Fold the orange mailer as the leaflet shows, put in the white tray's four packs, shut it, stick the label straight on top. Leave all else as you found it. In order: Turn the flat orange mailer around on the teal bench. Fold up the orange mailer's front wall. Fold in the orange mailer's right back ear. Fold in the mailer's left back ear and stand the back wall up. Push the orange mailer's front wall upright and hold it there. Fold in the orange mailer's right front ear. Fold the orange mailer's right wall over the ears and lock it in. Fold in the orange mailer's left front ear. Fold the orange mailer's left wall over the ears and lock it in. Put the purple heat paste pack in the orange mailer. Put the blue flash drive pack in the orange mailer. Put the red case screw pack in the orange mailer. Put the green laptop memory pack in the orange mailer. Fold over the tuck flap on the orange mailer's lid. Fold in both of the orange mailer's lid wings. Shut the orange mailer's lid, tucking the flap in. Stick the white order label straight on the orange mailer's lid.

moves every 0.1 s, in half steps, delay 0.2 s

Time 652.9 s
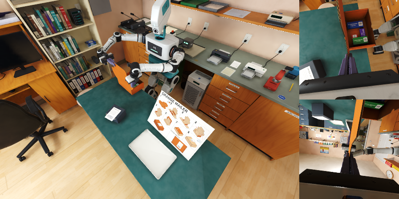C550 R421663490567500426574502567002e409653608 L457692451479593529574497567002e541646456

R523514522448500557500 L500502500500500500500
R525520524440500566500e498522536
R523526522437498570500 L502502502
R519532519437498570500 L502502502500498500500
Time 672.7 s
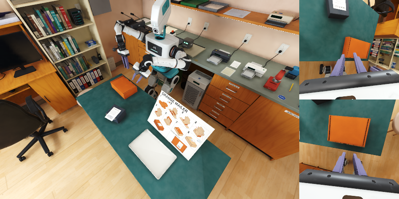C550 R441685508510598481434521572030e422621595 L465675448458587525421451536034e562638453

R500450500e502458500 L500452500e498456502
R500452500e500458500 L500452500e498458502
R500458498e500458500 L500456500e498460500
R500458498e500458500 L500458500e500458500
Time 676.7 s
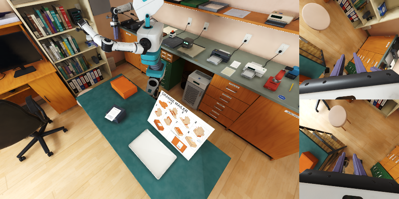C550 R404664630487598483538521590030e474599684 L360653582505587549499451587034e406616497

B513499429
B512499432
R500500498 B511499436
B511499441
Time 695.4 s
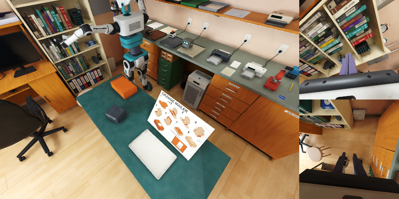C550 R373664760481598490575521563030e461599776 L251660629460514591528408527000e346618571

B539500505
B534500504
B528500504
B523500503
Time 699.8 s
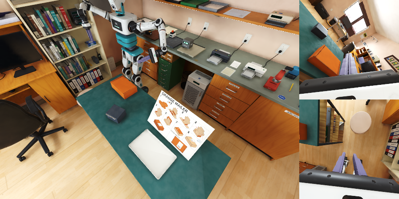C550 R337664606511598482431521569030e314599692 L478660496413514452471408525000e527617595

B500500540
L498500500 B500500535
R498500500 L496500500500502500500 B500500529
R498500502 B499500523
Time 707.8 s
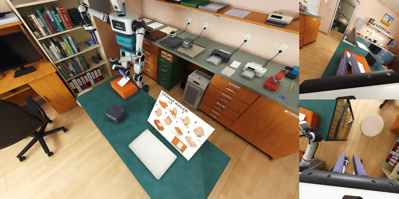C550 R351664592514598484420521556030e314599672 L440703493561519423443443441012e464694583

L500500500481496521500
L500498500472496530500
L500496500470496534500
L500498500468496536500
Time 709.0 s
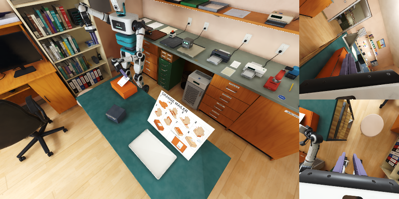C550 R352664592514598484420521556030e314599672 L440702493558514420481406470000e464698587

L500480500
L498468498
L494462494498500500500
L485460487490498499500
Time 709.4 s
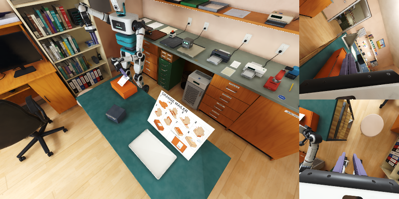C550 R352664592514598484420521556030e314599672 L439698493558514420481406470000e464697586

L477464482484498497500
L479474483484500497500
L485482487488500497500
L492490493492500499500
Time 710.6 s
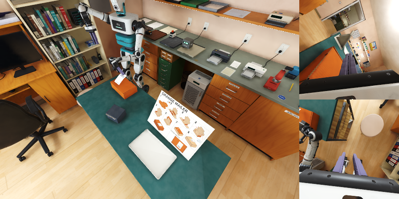C550 R351664592514598484420521556030e314600672 L434692489554505416480404482000e462695585

L498534500
L500530500
L502526502
L504522504
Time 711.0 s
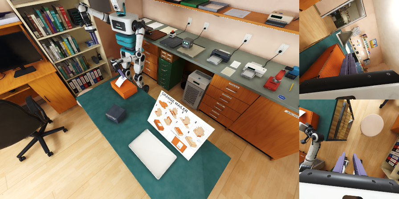C550 R351664592514598484420521556030e314599672 L434700489553505415480404481000e462697586

L504518504
L504516502
L502510502
hold
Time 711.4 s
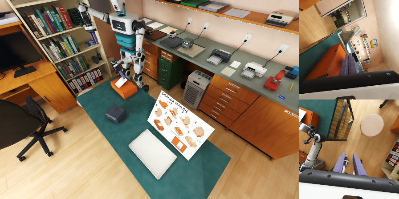C550 R351664592514598484420521556030e314599672 L435704489553505415480404481000e463698587

hold
hold
L500498500500500500512
L500496498502500498520
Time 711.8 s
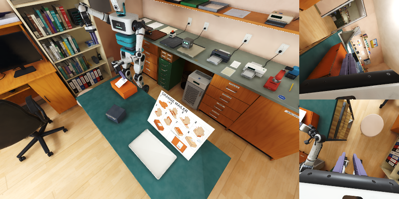C550 R351664592514598484420521556030e314599672 L435704489553506415480404481000e463698588

L500496498513500485500
L498496498528500468527
L496500498539500456500
L496502496543500451506
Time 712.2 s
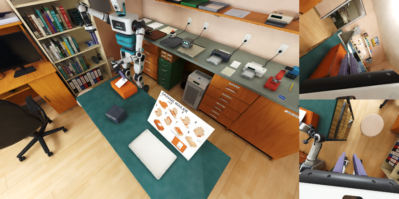C550 R352664592514598484420521556030e314599672 L435704489553508416468410471027e462697586

L496504496545500449500
L494506496545502449505e481476481
L494508498545502449500
L498510498545500449500
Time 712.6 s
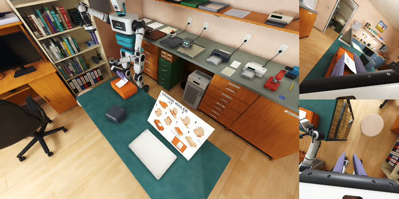C550 R351664592514598484420521556030e314599672 L434704488558515420439442446038e458693583

L498512498545500451500
L496512498543500453500
L498510500537500460500
L500510500530500468500
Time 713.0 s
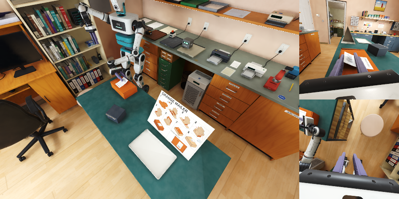C550 R351664592514598484420521556030e314599672 L433707488565518426426494433038e452688581

L502510500519502479500
L502510500509502491500
L502508502504500496500
hold
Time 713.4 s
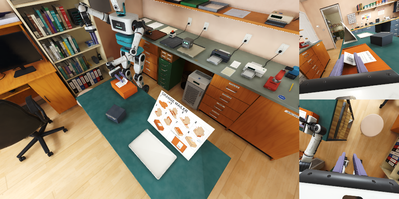C550 R351664592514598484420521556030e314599672 L434709488567518428426512434038e449686580

hold
L500502500500500500508
L500502502500500500516
L502502502
L504502504500500502515
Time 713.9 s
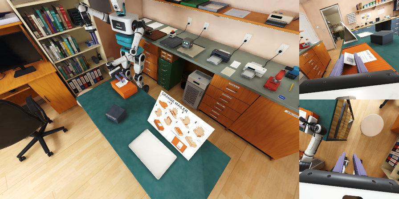C550 R352664592514598484420521556030e314599672 L434709488567518428426512434045e448686580

L506504504
L508502505502500500500
L510502507
L508502505
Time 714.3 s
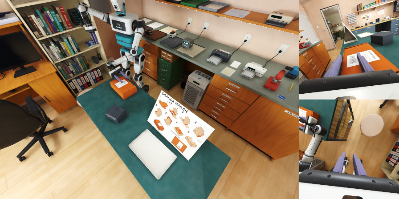C550 R351664592514598484420521556030e314599672 L434709489567518428426511434060e450687580

hold
hold
L502490500
L496480496500502500500
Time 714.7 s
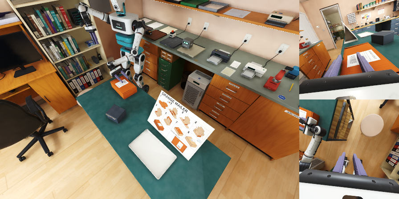C550 R351664592514598484420521556030e314599672 L435709490567518428426512434060e452688580

L470482470500516500500
L445492448500526500500
L455508459500520500500
L479520483
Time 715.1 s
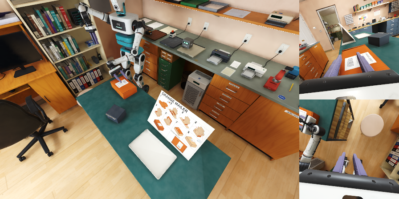C550 R352664592514598484420521556030e314599672 L430706484559518422420512442060e451686579

L494516496
L498504500500502500500
L500492500
L506480504
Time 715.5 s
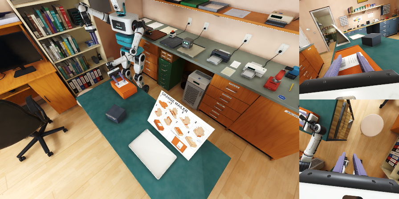C550 R352664592514598484420521556030e314599672 L427708482556518419417512445060e449685580

L530480526
L555490548
L566502556
L563510554
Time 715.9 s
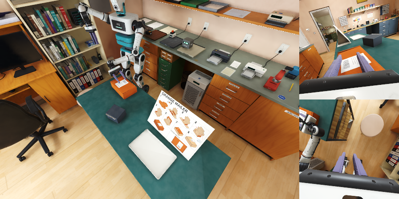C550 R352664592514598484420521556030e314599672 L434705489556519419417512446060e460689580

L540518535
L517522513
L504516502
L500506500
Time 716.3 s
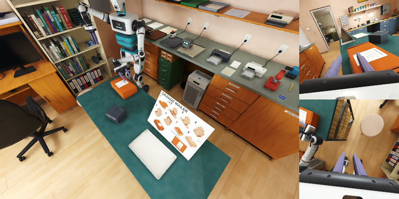C550 R351664592514598484420521556030e314599672 L442709495556518419417512446060e471694582

L500492500
L500482500
L500482500
hold
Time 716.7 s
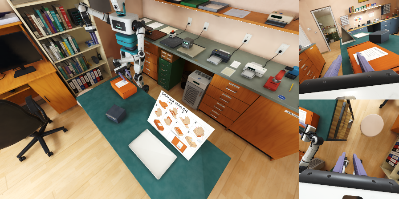C550 R351664592514598484420521556030e314599672 L441707495556518419417512445060e471693582

hold
hold
L503474508
L505446520500500500505
L502440538500502500500
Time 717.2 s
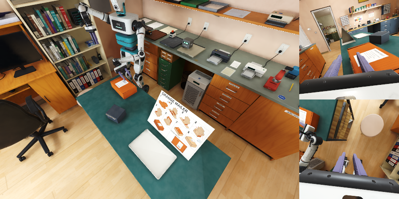C550 R351664591514598484420521556030e314599672 L442704496556518419417512445060e472693582

L496448554500506500511
L490452567500508500500e513524523
L489452577500508498513e497542542
L487452581498508498500e489548549
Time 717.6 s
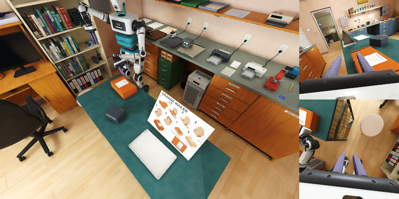C550 R352664592514598484420521556030e314599672 L441692506552519417415512449071e476694583

L487454579498508500500e483544551
L492466562500506500500e479536545
L495476542500504498500e482526535
L497488520e489514519
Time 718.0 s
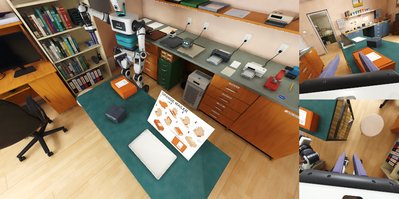C550 R351664592514598484420521556030e314599672 L438683523546519414411512455078e473703593

L500496506498498500503
hold
L500502500
hold
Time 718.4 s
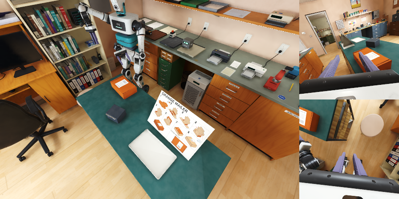C550 R351664592514598484420521556030e314599672 L438681525546519413411512455078e472705596

hold
hold
hold
hold
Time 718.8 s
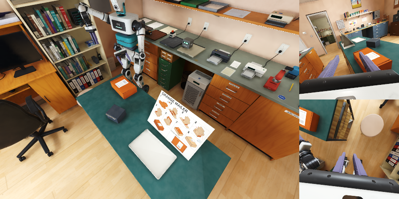C550 R351664592514598484420521556030e314599672 L438681525546519413411512455081e472705596

hold
hold
hold
hold
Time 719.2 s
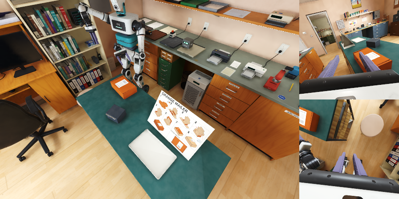C550 R351664592514598484420521556030e314599672 L438681525546519413411512455081e472705596

hold
hold
hold
hold
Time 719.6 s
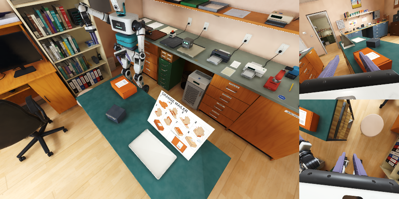C550 R351664592514598484420521556030e314599672 L438681525546519413411512455081e472705596

done
